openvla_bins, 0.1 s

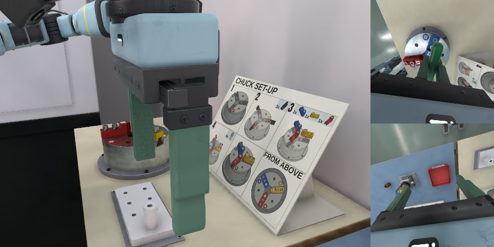R -20 41 242, 2 95 31, -36 -28 89, 110. L -154 -134 948, 3 95 31, 100 -3 0, 17. Base. Camera 413, -2 -95 -31

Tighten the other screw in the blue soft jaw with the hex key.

128 128 128 128 128 128 255 128 128 128 129 171 142 0 128 128 128
